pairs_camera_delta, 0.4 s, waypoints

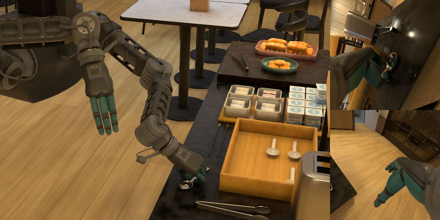R -133 17 1303, 15 87 46, 18 44 -88, 96, tips 15 -12 123, 21 106 124, 4 106 125, -13 107 122. L 94 219 1637, 30 63 71, -82 -22 54, 3, tips 17 -31 106, 19 -54 108, 6 -44 72, -10 -40 64. Base. Camera 903, 2 -90 -43

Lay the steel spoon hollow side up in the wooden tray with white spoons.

R: position x=+0 y=+0 z=+0 | L: position x=+0 y=-4 z=-1 rotation rx=+0.6 ry=-0.4 rz=-0.2 grip=-3 thumb thumb_x=+1 thumb_y=-6 thumb_z=-3 index index_x=+1 index_y=+7 index_z=-4 middle middle_x=+0 middle_y=+0 middle_z=-5 ring ring_x=+0 ring_y=+0 ring_z=-5 | base forward=+0 left=+0 turn_left=+0.0
